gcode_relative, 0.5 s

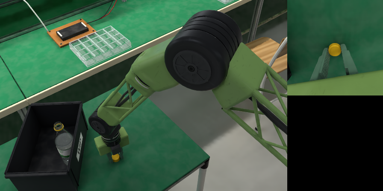R 900 166 780, 0 0 -100, -41 -91 0, 30. Base. Camera 372 537 1734, 49 -51 -70, -76 -65 -6

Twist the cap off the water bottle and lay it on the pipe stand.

G91 G1 X0.0 Y0.0 Z0.0 A0.0 B0.0 C0.0 S45.4
